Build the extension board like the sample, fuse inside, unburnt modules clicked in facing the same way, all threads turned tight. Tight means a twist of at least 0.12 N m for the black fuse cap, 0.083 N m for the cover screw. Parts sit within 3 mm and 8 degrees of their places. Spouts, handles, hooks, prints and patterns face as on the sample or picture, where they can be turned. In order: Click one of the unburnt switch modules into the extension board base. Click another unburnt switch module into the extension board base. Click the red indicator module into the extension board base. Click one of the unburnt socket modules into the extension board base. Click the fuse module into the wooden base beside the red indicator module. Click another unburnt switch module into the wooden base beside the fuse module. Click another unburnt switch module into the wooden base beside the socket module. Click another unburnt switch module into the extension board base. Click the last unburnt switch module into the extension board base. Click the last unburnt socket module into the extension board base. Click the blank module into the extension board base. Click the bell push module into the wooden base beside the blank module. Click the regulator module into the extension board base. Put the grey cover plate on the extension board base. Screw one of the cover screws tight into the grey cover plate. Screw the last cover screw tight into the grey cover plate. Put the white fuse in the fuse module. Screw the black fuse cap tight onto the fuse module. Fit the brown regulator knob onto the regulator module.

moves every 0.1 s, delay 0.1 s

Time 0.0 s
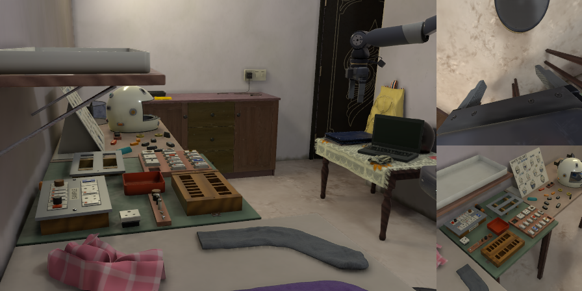C515 R638553653500600500498500400110e702477600

hold
B502500500
B506498502
B513496503
B520495505
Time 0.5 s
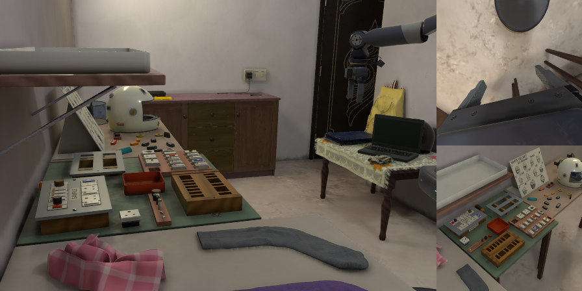C515 R634553654499600500498500400110e699477601

B527494506
B532492508
B538490509
B543489510
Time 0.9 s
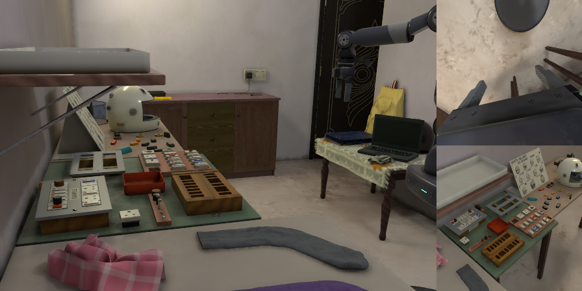C515 R621553655499600500500500400110e685477604

B549488512
R499500500 B554487513
B558486514
B561485515
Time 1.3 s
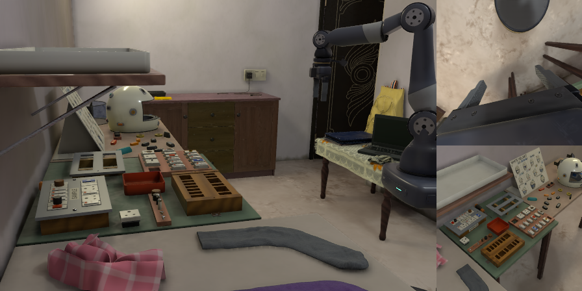C515 R595553657500600500504500400110e662477608

B565484516
B566484516
B568483516
B571483517
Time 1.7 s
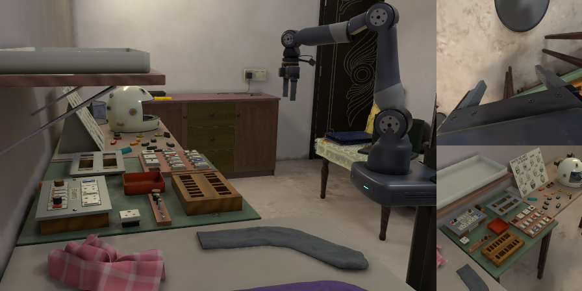C515 R564553657499600500509500400110e632477612

B572483517
B571483517
B571483517
B569483517
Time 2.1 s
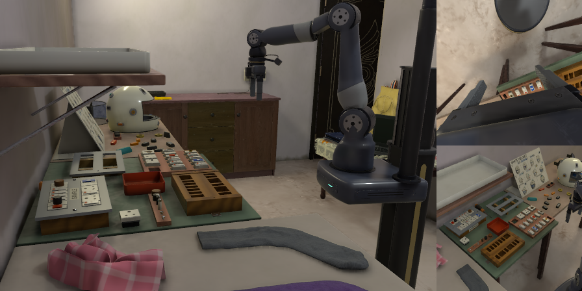C515 R529553656500600500514500401110e600477615

B566484516
B565484516
B563485515
B559485514
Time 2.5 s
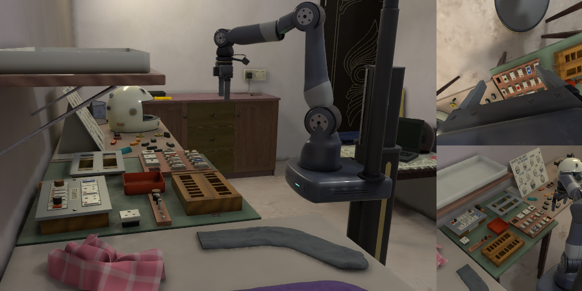C515 R498553654500600500519500402110e571477615

B555486513
B550488512
B545489511
B539490510
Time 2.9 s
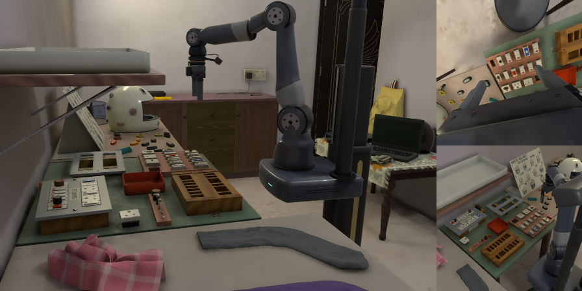C515 R473553651500600500522500403110e548477615

B533492508
B527493507
B521495505
B515496504
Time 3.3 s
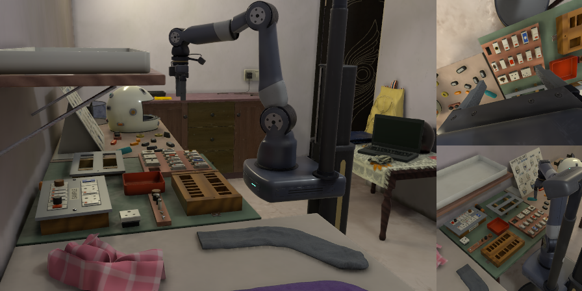C515 R460553649500600500525500403110e535477615

B508498502
hold
hold
hold
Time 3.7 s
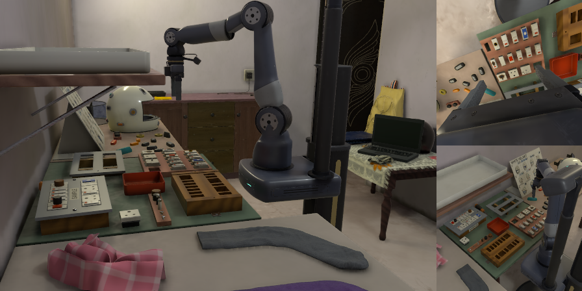C515 R458553648500600500525500403110e533477615

hold
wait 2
R500499500e501504500
Re502508499
Re502511499
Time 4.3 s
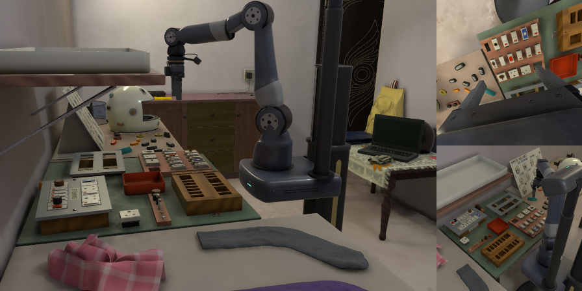C515 R458553648500600500525500403110e534479615

R501499500e502513499
Re502515499
Re502518499
Re502519499
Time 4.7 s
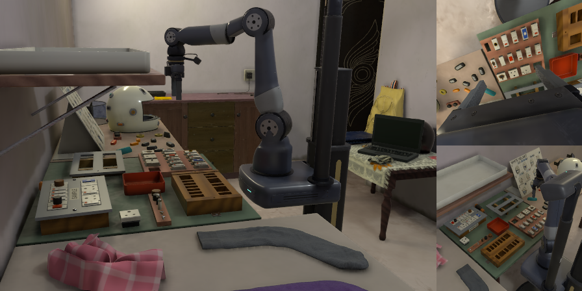C515 R458553648500600500525500403110e535485614

R500499500e501520499
Re501520500
Re500521500
Re500521500
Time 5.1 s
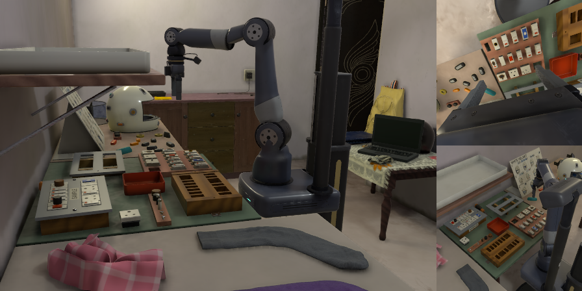C515 R458553648499600500525500403110e535494614

Re499521500
Re499520501
Re498517501
Re498514501
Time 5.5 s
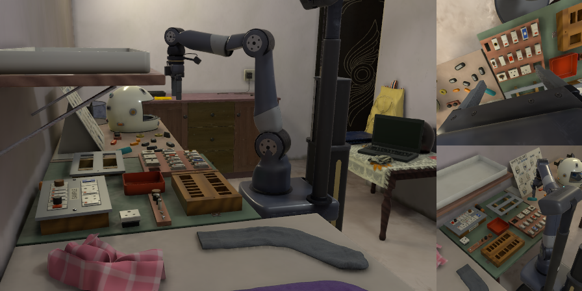C515 R458553648500600500525500403110e535502614

R500501500e499511501
Re499509501
hold
hold
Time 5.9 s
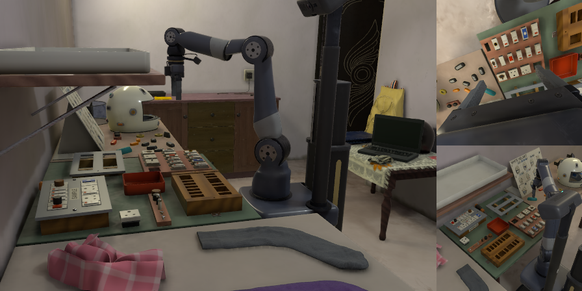C515 R458553648500600500525500403110e534506614

hold
hold
R502501495500500500460
R504502489500500500460
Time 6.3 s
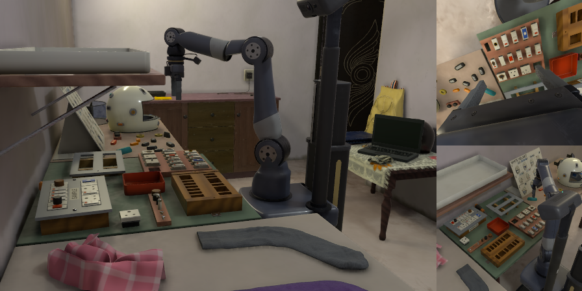C515 R458553648500600500525500403107e535506614

R508503478500500500460
R511505468500500500460
R514506459500500500460
R515507454500499500460
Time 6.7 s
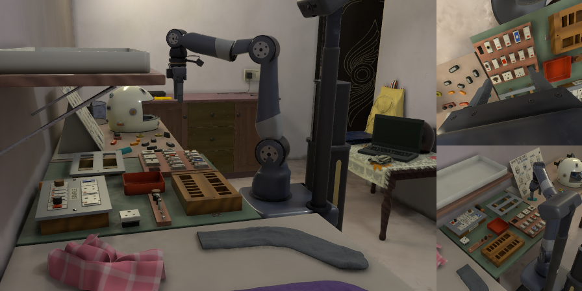C515 R462555634500600500525500403071e543504609

R516507452500499500460
R516507452500500500460
R516507452499500500460
R516507453499500500460
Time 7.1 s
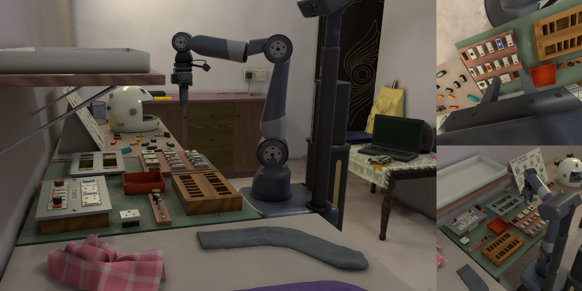C515 R469559614500600501526501403034e553504607

R516507452499500500466
R515507451
R515508451500499500500
R515508452
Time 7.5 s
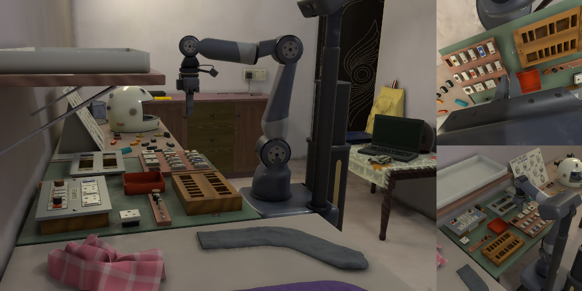C515 R476562592500600501526501404000e559504608

R515507452
R515506454
R513506461
R509505470
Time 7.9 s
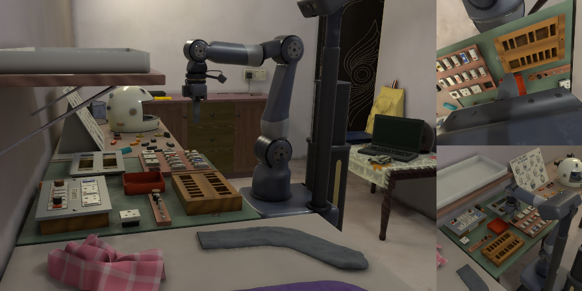C515 R483565573499600501527501404000e559504611

R505503480
R503501489
R501500496
R500500499
